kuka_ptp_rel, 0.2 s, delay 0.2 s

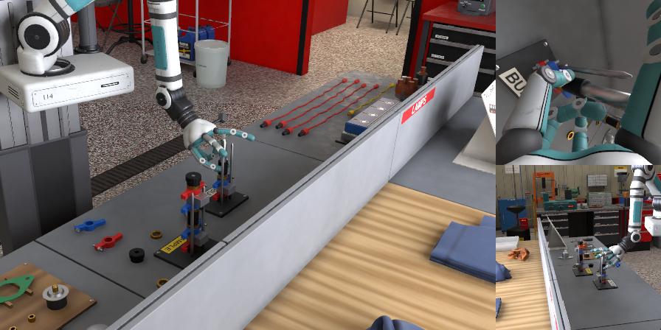R joints -51 44 132 38 -45 68, 455 310 945, 73 20 -66, 45 -86 24, 86, tips 0 -23 148, 109 -35 131, 67 93 131, -4 16 146, 20 7 94. Torso joints 812. Camera 1576 -612 1670, -66 60 -44, 65 75 5

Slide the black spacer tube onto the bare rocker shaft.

PTP_REL {A1 0.03, A2 -0.02, A3 0.06, A4 -0.06, A5 -0.03, A6 0.05}
GRIP(102.3)
SET_thumb({thumb_x 0.0, thumb_y -5.7, thumb_z -1.2})
SET_ring({ring_x -0.9, ring_y 1.0, ring_z -1.7})
